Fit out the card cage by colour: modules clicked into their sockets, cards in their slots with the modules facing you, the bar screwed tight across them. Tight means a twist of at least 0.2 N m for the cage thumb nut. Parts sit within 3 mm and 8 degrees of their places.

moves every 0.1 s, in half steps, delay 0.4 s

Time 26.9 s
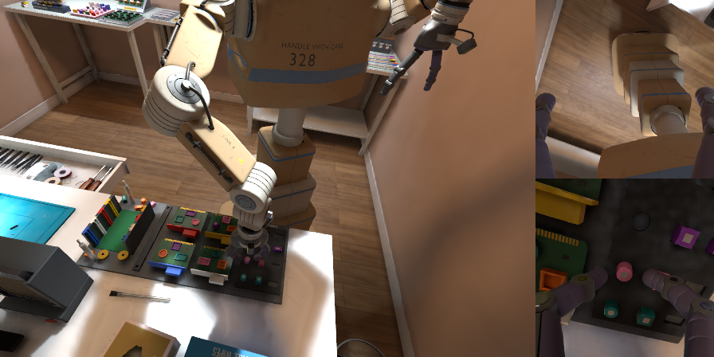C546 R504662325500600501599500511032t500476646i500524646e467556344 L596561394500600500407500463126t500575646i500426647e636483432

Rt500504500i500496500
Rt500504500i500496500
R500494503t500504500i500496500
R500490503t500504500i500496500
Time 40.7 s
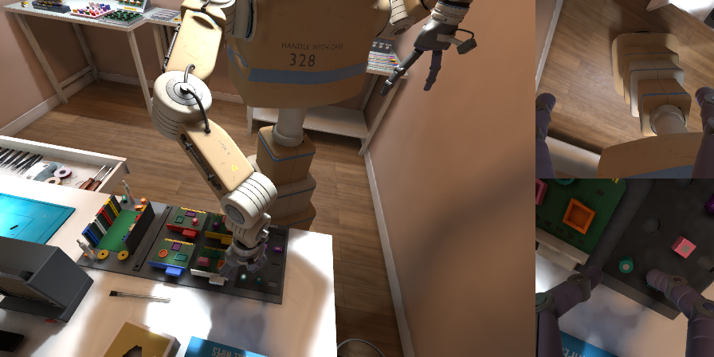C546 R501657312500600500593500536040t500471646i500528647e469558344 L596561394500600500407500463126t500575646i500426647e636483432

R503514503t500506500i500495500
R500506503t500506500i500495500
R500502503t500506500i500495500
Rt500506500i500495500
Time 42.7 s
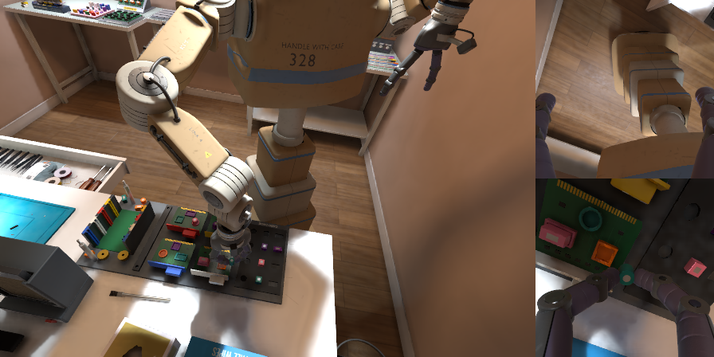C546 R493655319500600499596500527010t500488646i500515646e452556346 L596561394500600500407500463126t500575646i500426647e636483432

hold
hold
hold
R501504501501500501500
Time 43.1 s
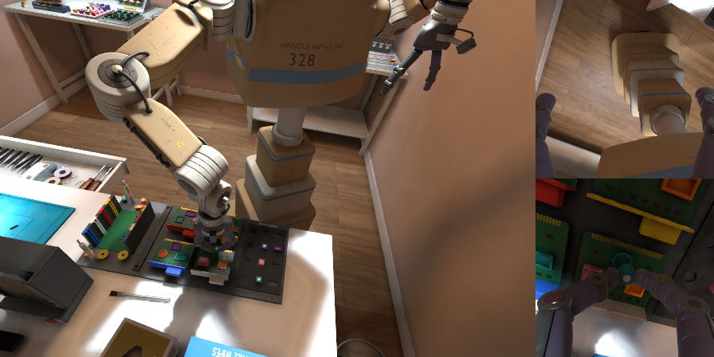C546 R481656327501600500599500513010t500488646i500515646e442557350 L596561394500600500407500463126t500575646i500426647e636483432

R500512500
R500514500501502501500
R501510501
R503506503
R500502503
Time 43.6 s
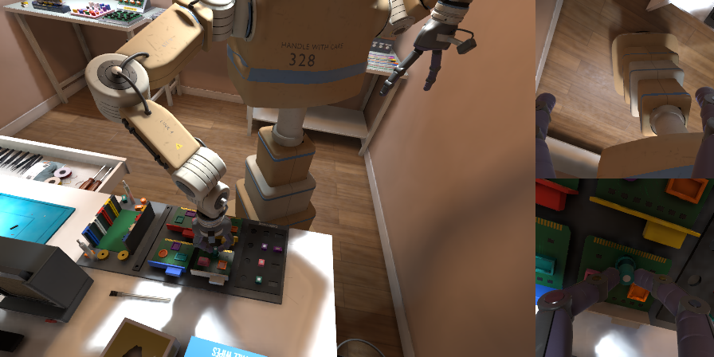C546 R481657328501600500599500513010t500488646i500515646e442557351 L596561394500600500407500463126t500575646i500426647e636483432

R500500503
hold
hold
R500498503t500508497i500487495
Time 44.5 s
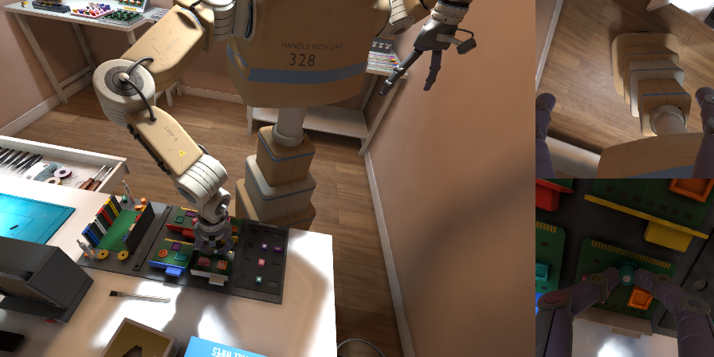C546 R481660327500600501599500512010t500488646i500515646e444559350 L596561394500600500407500463126t500575646i500426647e636483432

R504474501t500489500i500509500
R513464502500502500500i500504500
R540464498500508500500
R568476495500516500500
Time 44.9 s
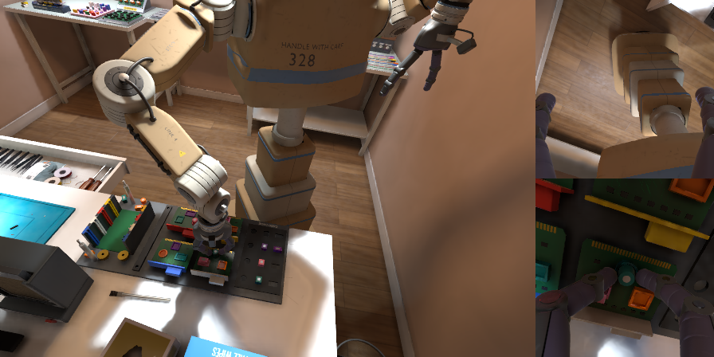C546 R481660327500600501599500512017t500485646i500518647e444559350 L596561393500600500407500463126t500575646i500426647e636483432

R589492491500520500500e578506474
R596504490500524500500
R595510491500522500500
R589510494500522500500
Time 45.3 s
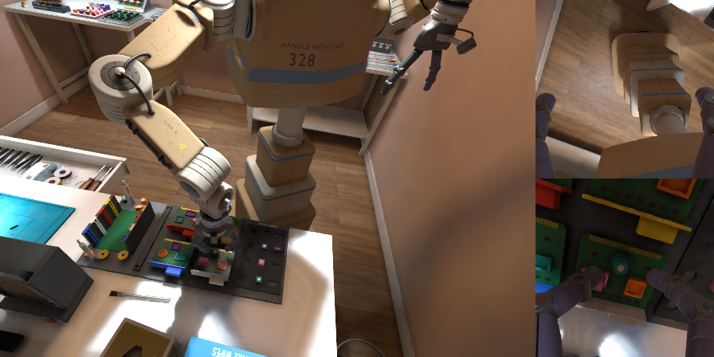C546 R484655327500600501600500510040t500471646i500528647e445557349 L596561394500600500407500463126t500575646i500426647e636483432

R568508495499516501500
R550504496497512500500
R527500499499506499500
hold
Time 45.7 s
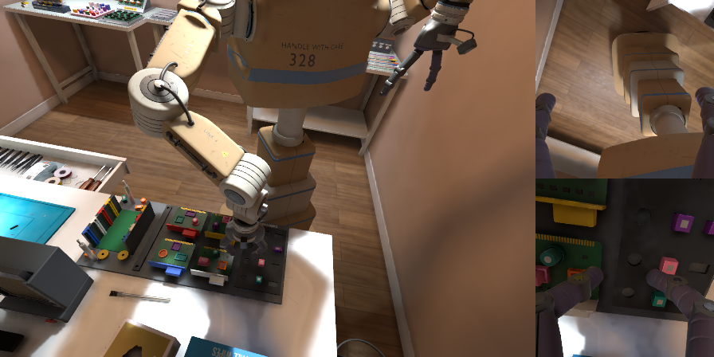C546 R503655324500600501600500494040t500471646i500528647e462559345 L596561393500600500407500463126t500575646i500426647e636483432

hold
hold
hold
R497516503t500505500i500495500
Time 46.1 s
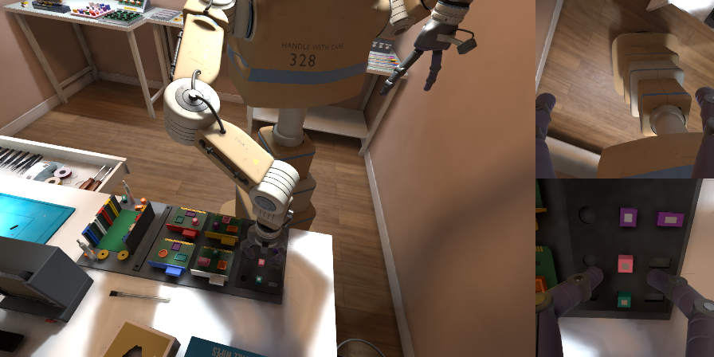C546 R514657323500600501599500485040t500471646i500528647e473562345 L596561394500600500407500463126t500575646i500426647e636483432

R496532501499500501500
R497530503t500505500i500495500
R499516501t500505500i500495500
R500508503t500505500i500495500
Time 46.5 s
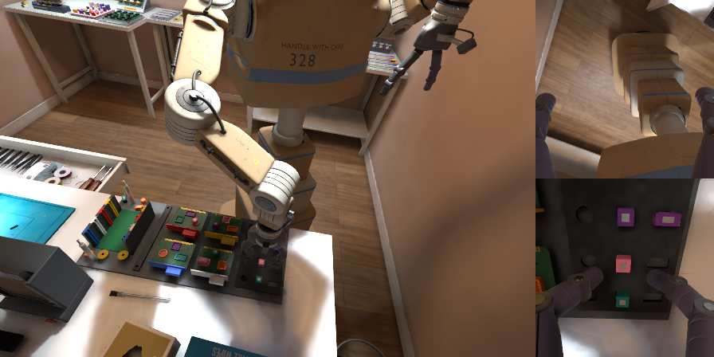C546 R514657323500600501599500485040t500471646i500528647e473562345 L596561394500600500407500463126t500575646i500426647e636483432

Rt500505500i500495500
R500500503t500505500i500495500
Rt500505500i500495500
Rt500505500i500495500
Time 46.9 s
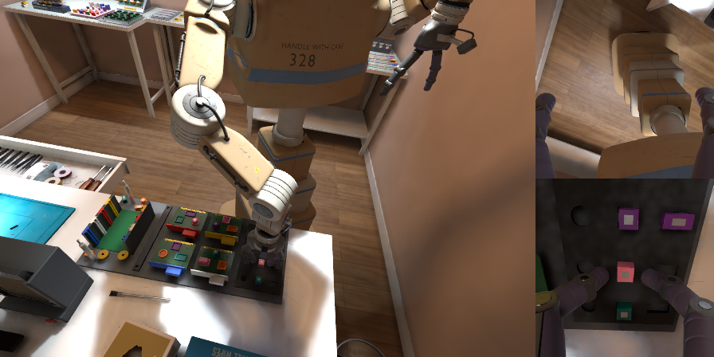C546 R513663323500600501599500485030t500477646i500523647e474565346 L596561394500600500407500463126t500575646i500426647e636483432

R500496503t500505500i500495500
R500494503t500503499i500496499
R499492504t500508496i500487494
R497480506t500514493i500478489
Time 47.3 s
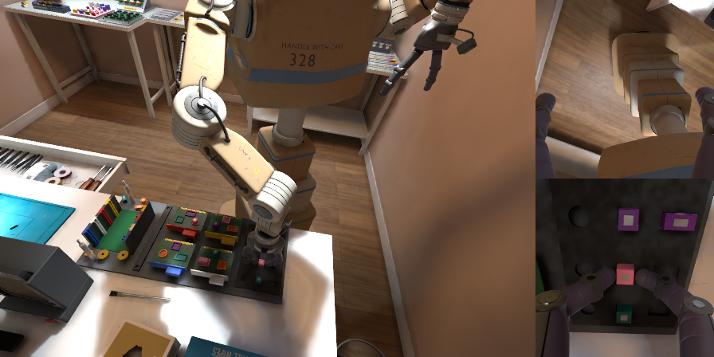C546 R514664323500600500599500485016t500484646i500517647e475565346 L596561394500600500407500463126t500575646i500426647e636483432

R491468511t500516492i500476488
R474462531i500477489
R456466552500498500500
R440470570t500515493e417484506
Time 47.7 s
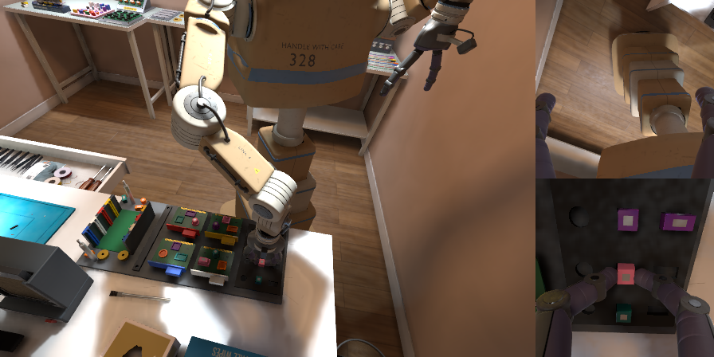C546 R514663323500600500599500485012t500486646i500515647e474565346 L596561394500600500407500463126t500575646i500426647e636483432

R433476580
R431482581
R431488584
R434494579
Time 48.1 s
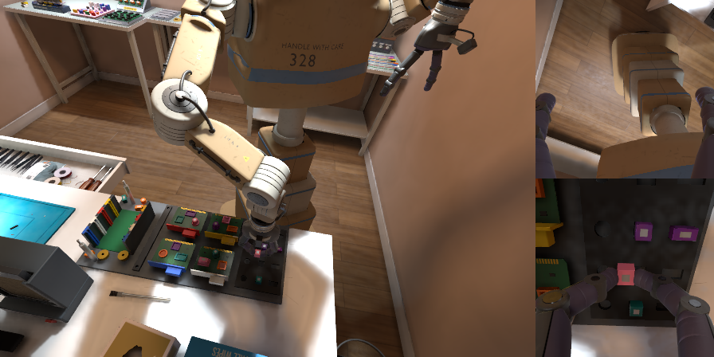C546 R509657329500600500599500485010t500487645i500514646e465562346 L596561394500600500407500463126t500575646i500426647e636483432

R440500573501498501500
R457512553
R476520532
R491514514
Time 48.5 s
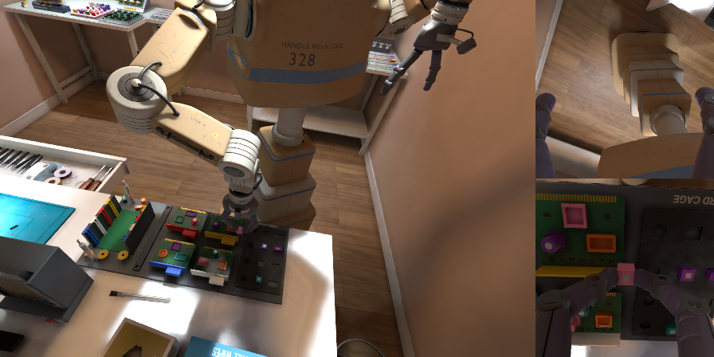C546 R496654343500600499599500486010t500487645i500514646e448561349 L596561394500600500407500463126t500575646i500426647e636482432

hold
R501498501
hold
R500498503
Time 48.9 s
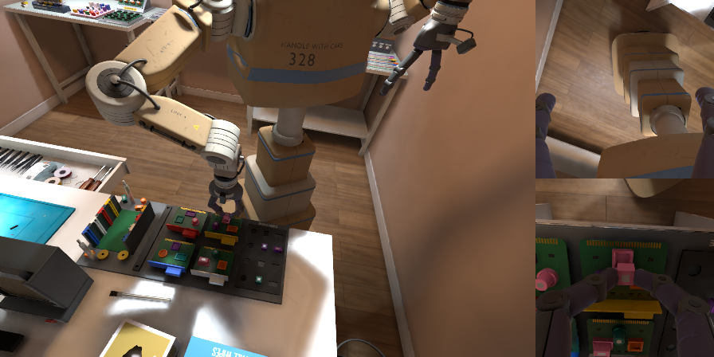C546 R486655355500600500599500486010t500487645i500514646e438562354 L596561394500600500407500463126t500575646i500426647e636482432

R500504503500500497500
R501510501500502497500
R501512501
R501510501
R500508503
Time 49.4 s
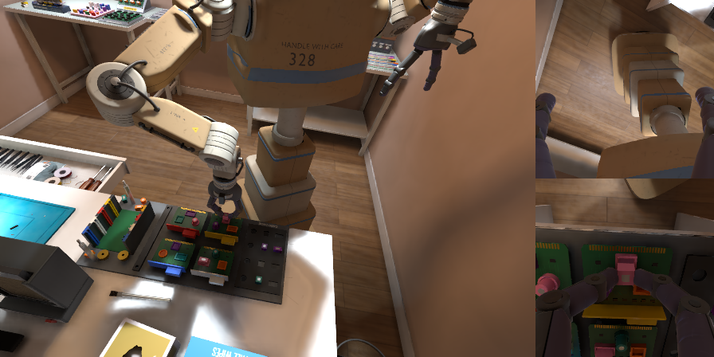C546 R485657356500600500599500486010t500487645i500514646e438562355 L596561394500600500407500463126t500575646i500426647e636482432

R500504503
hold
hold
Rt500508497i500488495
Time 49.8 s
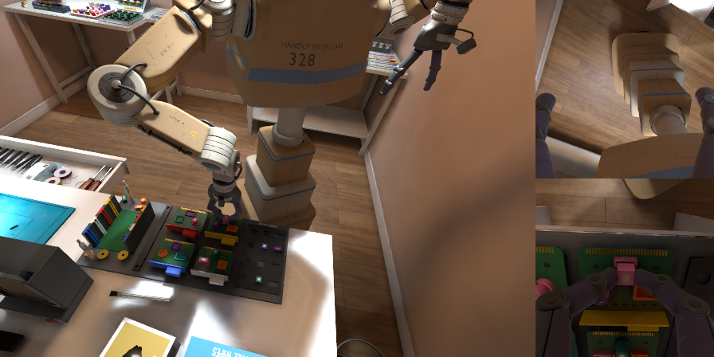C546 R485660356501600500599499485010t500487645i500514646e438563355 L596561393500600500407500463126t500575646i500426647e636482432

Rt500499500i500499500
Rt500498500i500502500
R501496501t500496500i500504500
R500494503t500489500i500510500
R501490501t500486500i500514500
R506476494t500490500i500510500
R514464483i500505500
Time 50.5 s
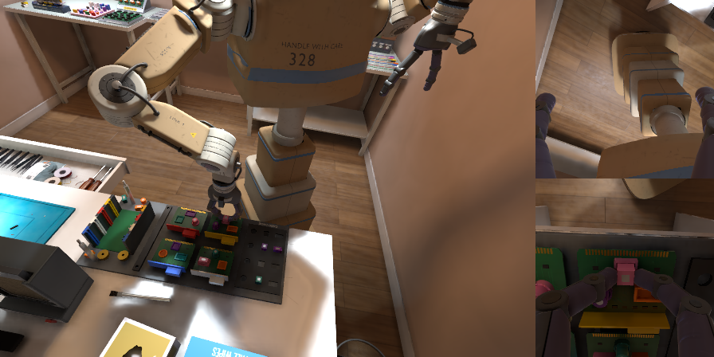C546 R485660356501600500599499486014t500485646i500515646e438564356 L596561394500600500407500463126t500575646i500426647e636482432

R529468458e530480476
R544478431e550484468
R556488409
R559496403
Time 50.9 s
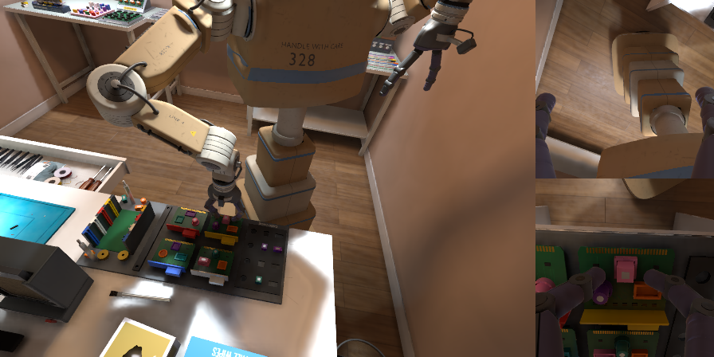C546 R485658356501600500599499485038t500472646i500527646e438563355 L596561394500600500407500463126t500575646i500426647e636482432

R560502404
R559506409
R559508409
R553508414
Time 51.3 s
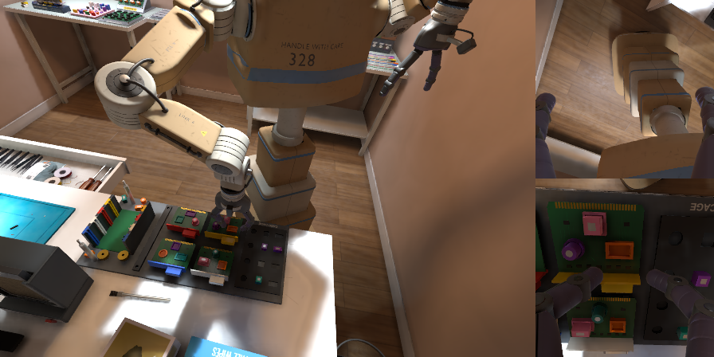C546 R493654342501600501599499486040t500472646i500528646e446560350 L596562393500600500407500463126t500575646i500426647e636483432

R543508430
R532504449
R516500476
R504498493
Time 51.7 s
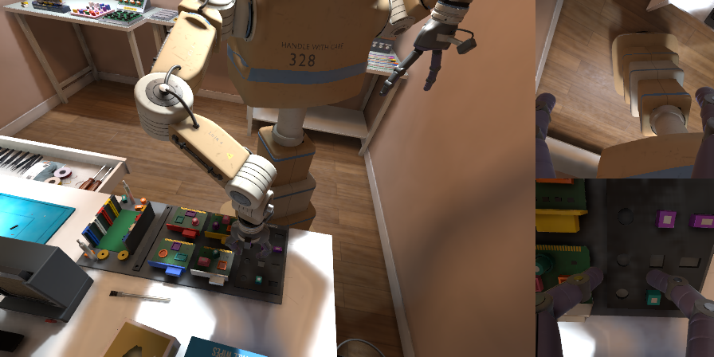C546 R505656322501600501599499485040t500472646i500528646e464561345 L596561393500600500407500463126t500575646i500426647e636483432

hold
hold
R499514504499502501500t500504500i500496500
R497530506
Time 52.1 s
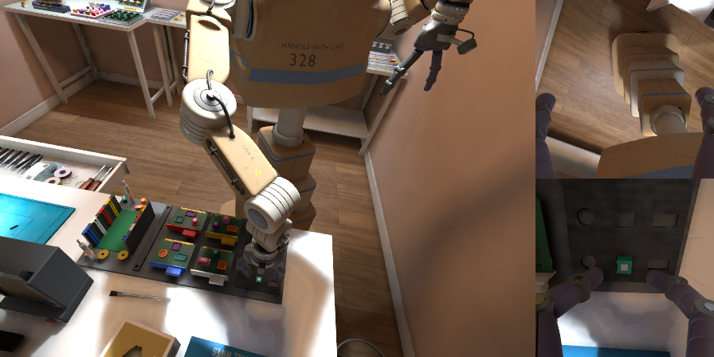C546 R512657311501600501599499485040t500472646i500528646e480561345 L596561393500600500407500463126t500575646i500426647e636482432

R497530506499502501500t500504500i500496500
R499516504t500504500i500496500
R499506504t500504500i500496500
R500502503t500504500i500496500
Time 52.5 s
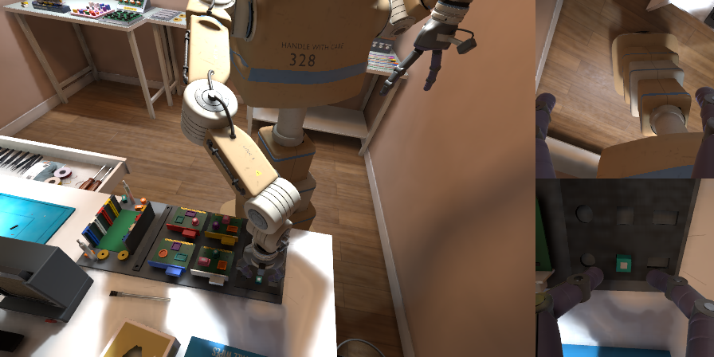C546 R512658311500600500599500485039t500472646i500528646e481562345 L596561394500600500407500463126t500575646i500426647e636483432

Rt500504500i500496500
R500498503t500504500i500496500
R499496504t500504500i500496500
R499494504t500504500i500496500
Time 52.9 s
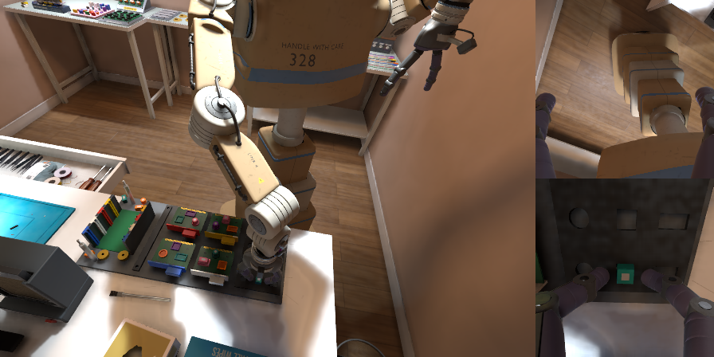C546 R512663311500600500599500484029t500477646i500523646e483565347 L596561394500600500407500463126t500575646i500426647e636483432

Rt500504500i500496500
R499490504t500504500i500496500
R497478506t500499500i500499500
R490468510t500505498i500491497
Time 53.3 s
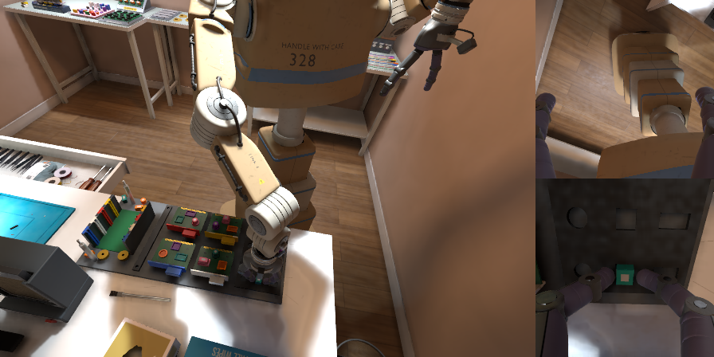C546 R512664311500600500599500484020t500482646i500519646e483565347 L596561394500600500407500463126t500575646i500426647e636483432

R466470525t500511495i500482492
R443474542t500516493i500477489e410482494
R425476555e392482502
R416478563501502499500t500516493e392486510
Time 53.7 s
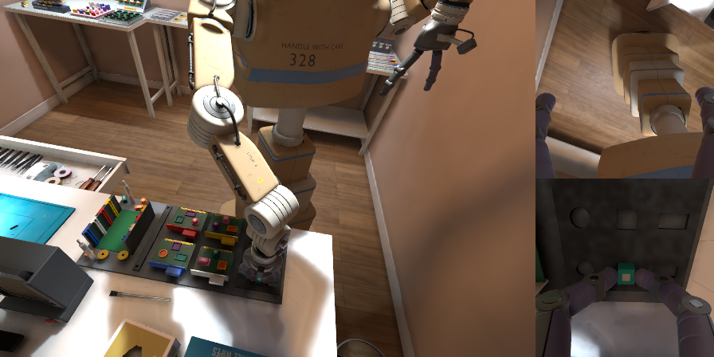C546 R512662311500600500599500484014t500486646i500516647e482564346 L596561394500600500407500463126t500575646i500426647e636483432

R415482564t500515493
R415484564
R412488564
R413490563
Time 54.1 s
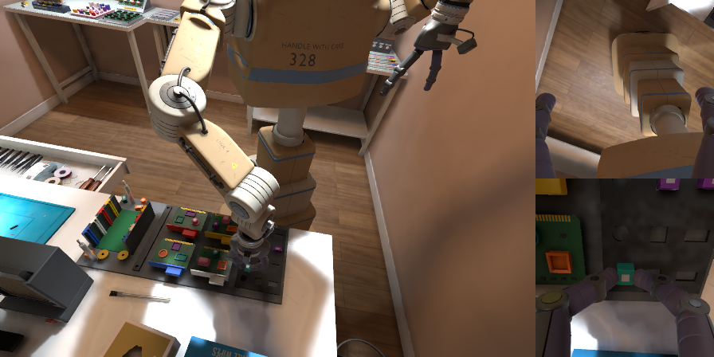C546 R501657318500600499599500484010t500487645i500514646e463560345 L596561394500600500407500463126t500575646i500426647e636482432

R415490564
R416490563
R415492561
R413494563
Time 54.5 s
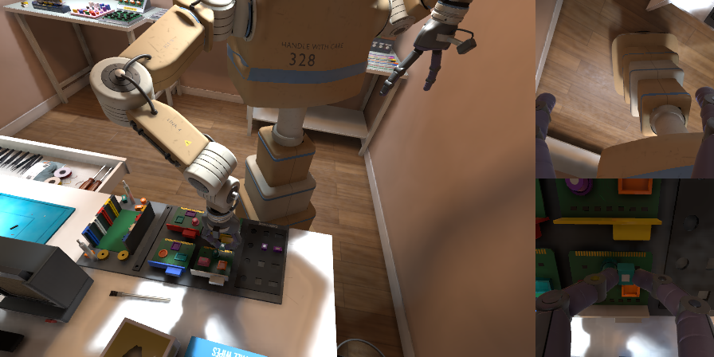C546 R483654331500600499599499483010t500487645i500514646e441558351 L596561394500600500407500463126t500575646i500426647e636482432

R420498559
R427506555
R449516539
R472522522
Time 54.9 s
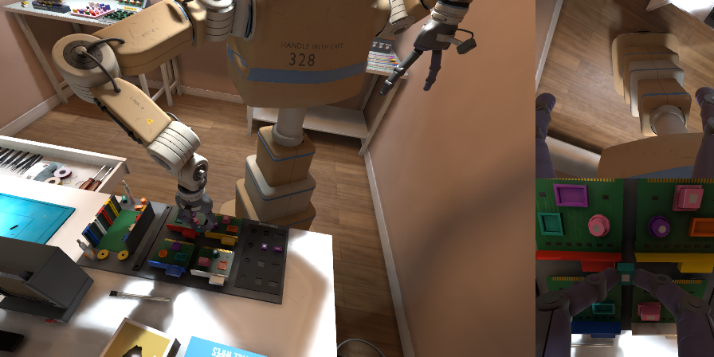C546 R465653344500600499599500483010t500487645i500514646e424554363 L596561394500600500407500463126t500575646i500426647e636483432

R489514508501502501500
hold
hold
hold
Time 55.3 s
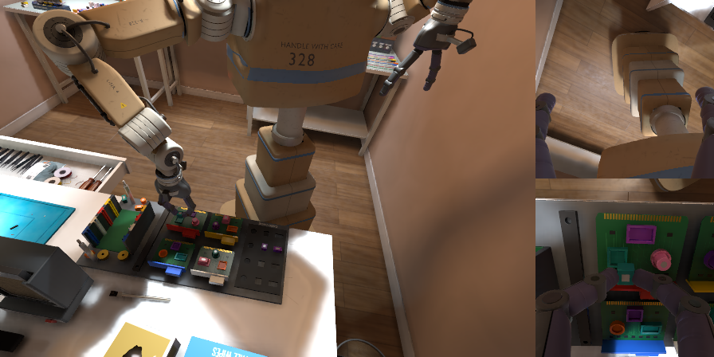C546 R451654354500600500599500483010t500487645i500514646e413549373 L596561394500600500407500463126t500575646i500426647e636483432

hold
R500498503
R500502503
R501508501499500499500
R503512500
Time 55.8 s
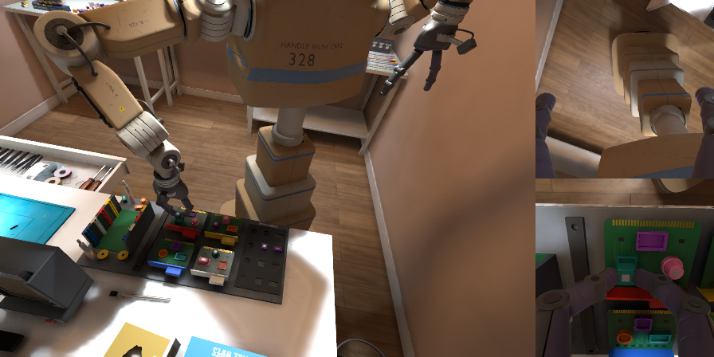C546 R449656355500600500598500482010t500487645i500514646e413550374 L596561394500600500407500463126t500575646i500426647e636483432

R501512501
R501508501
R500506503
hold
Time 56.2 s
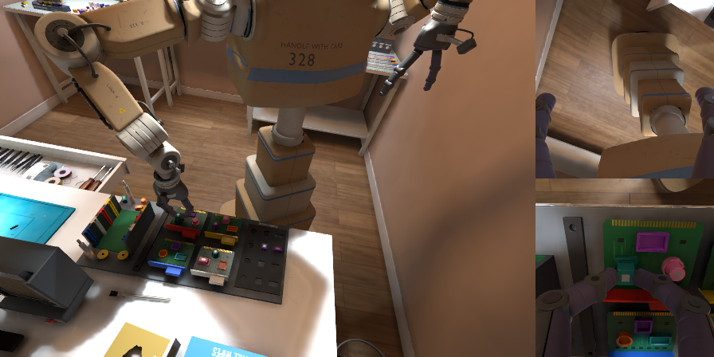C546 R449658355500600500598500482010t500487645i500514646e414550374 L596561394500600500407500463126t500575646i500426647e636483432

hold
Rt500511495i500483493
Rt500504499i500494498
Rt500499500i500501500
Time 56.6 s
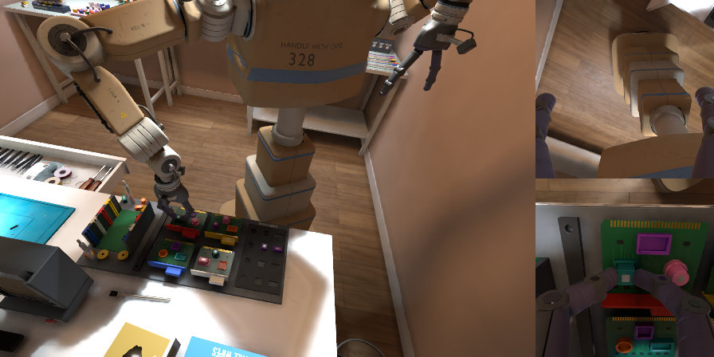C546 R449660354501600500598499482010t500487645i500514646e414551373 L596561394500600500407500463126t500575646i500426647e636483432

R501498504t500497500i500503500
R503496503t500495500i500505500
R500490503t500486500i500513500
R496474504i500511500
R489458508499504501500
R470444518500514500500
R447438529500524500500
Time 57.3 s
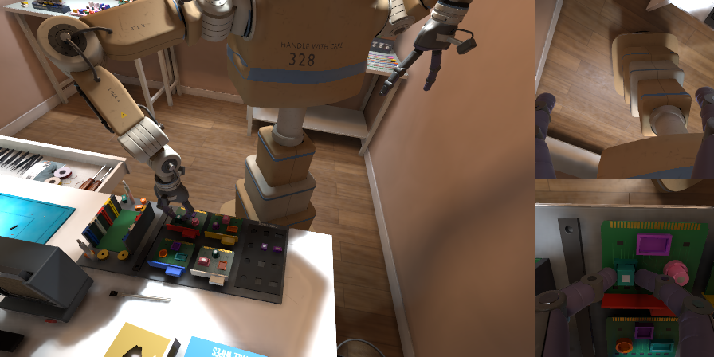C546 R449660355501600500598499482017t500484645i500517646e414551373 L596561393500600500407500463126t500575646i500426647e636483432

R428452540500532500500t500500501
R413470549500538500500
R403486553500544500500e470454580
R406496550500544500500i500500501
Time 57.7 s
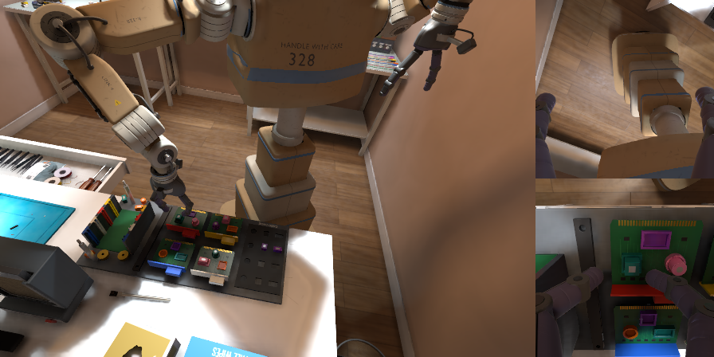C546 R446653356500600500598500478040t500472645i500528646e411547377 L596561393500600500407500463126t500575646i500426647e636483432

R425522540500534500500
R447544529500524500500
R470552518
R489544508
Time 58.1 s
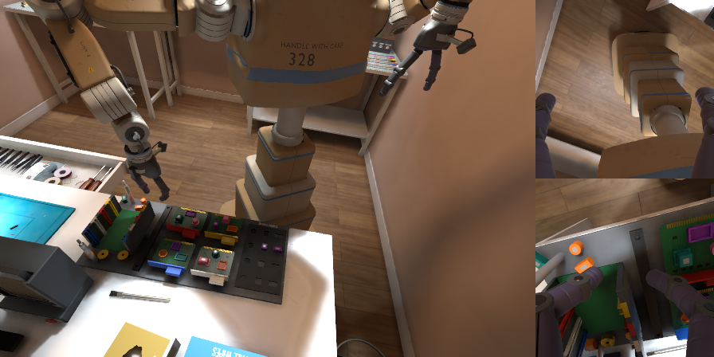C546 R429646365500600499589500454040t500472646i500528646e403536393 L596561394500600500407500463126t500575646i500426647e636483432

R500526503
R503508503
hold
hold
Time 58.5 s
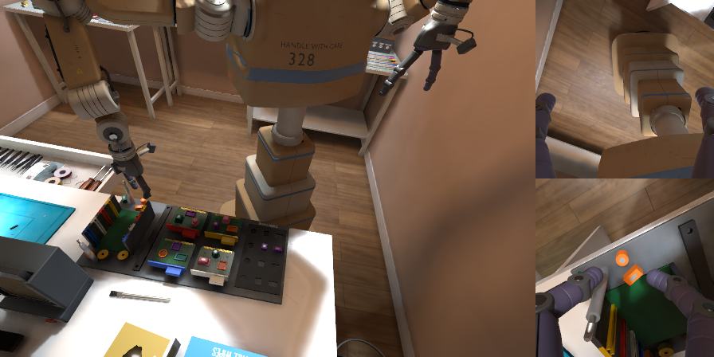C546 R417654371501600500578499438040t500472646i500528647e403535396 L596561393500600500407500463126t500575646i500426647e636483432

hold
hold
hold
R503496500
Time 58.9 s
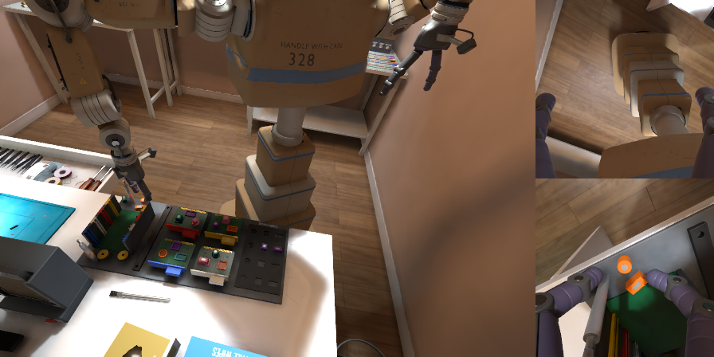C546 R417658372500600500578499438040t500472646i500528647e403537393 L596561394500600500407500463126t500575646i500426647e636483432

hold
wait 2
R500516503501502501500t500506500i500494500
R499532501
R499530501t500506500i500494500
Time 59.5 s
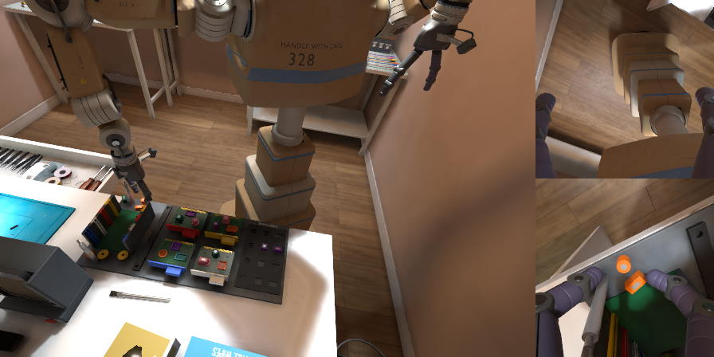C546 R417657371500600499578499438040t500472646i500528647e403537393 L596561394500600500407500463126t500575646i500426647e636483432

R501516501t500506500i500494500
R501506504t500506500i500494500
R500502503t500506500i500494500
R500500503t500506500i500494500
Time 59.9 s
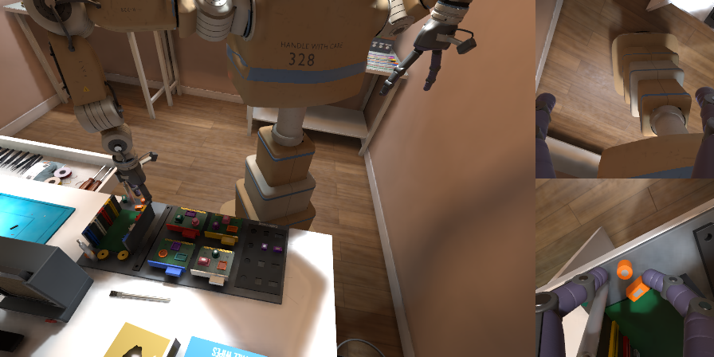C546 R417662371500600500578500437030t500477646i500523647e404540390 L596561394500600500407500463126t500575646i500426647e636483432

R501500501t500506500i500494500
R501498501t500506500i500494500
R501496501t500506497i500491496
R501494501t500511494i500482491
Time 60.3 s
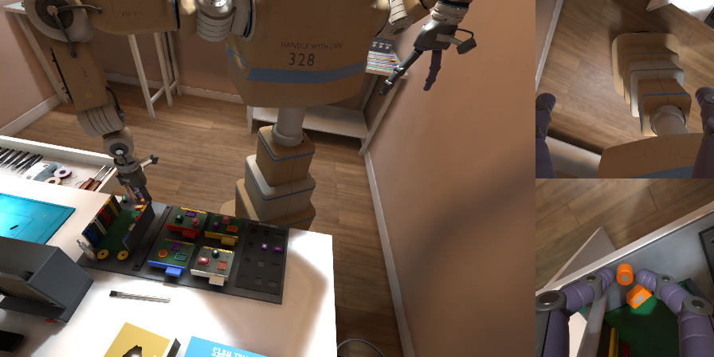C546 R417664371500600500578500437018t500483646i500518647e405541388 L596561394500600500407500463126t500575646i500426647e636483432

R501490501t500516491i500475486
R501476501i500476488
R500458503t500517493
R500432503t500516493
